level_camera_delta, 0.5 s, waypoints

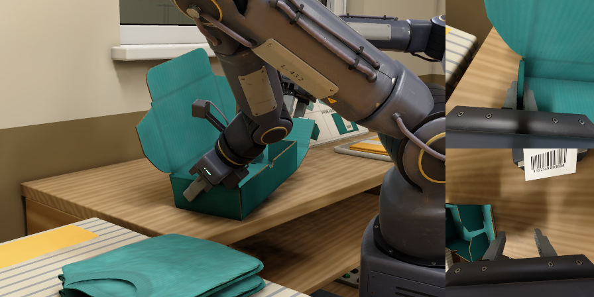R 150 217 1299, -26 93 -25, 50 35 79, 52. L -50 286 1007, -53 69 50, 52 -20 83, 8. Base. Camera 326, 0 20 98, 100 -1 0

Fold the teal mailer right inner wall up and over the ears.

R466504448486502515501 L503513506482500509492 B500501500
